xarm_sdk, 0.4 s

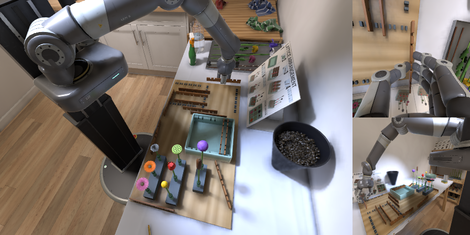R 361 631 94, -11 24 -96, -38 88 26, 0, tips 0 -13 175, 30 11 178, 0 11 178, -30 12 178. Base. Camera 682 -148 835, -42 42 -80, 79 60 -10
arm.set_servo_cartesian([360.6, 630.8, 94.4, 164.8, -0.3, -156.4])
arm.set_gripper_position(2)
arm.move_thumb(0.0, -12.6, 175.2)
arm.move_index(30.3, 10.9, 177.8)
arm.move_middle(0.0, 11.1, 177.8)
arm.move_ring(-30.3, 11.7, 177.5)
base.move(0.0, 0.0, 0.0)

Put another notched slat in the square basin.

arm.set_servo_cartesian([381.3, 578.6, 111.1, 165.7, -0.9, -169.4])
arm.set_gripper_position(0)
arm.move_thumb(0.0, -3.8, 171.2)
arm.move_index(30.3, 6.1, 176.0)
arm.move_middle(0.0, 6.1, 175.9)
arm.move_ring(-30.3, 7.5, 175.9)
base.move(0.1, 0.0, 0.0)
